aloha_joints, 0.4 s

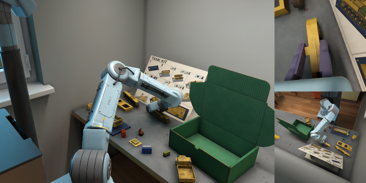R joints 136 -58 123 95 69 103 21, 625 245 47, 13 76 -64, 99 -17 0, 25. Torso joints 429. Camera -233 -529 663, 62 67 -41, 73 -68 1
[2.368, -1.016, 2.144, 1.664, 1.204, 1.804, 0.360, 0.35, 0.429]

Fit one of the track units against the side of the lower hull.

[2.273, -0.929, 2.100, 1.726, 1.156, 1.801, 0.390, 0.29, 0.429]
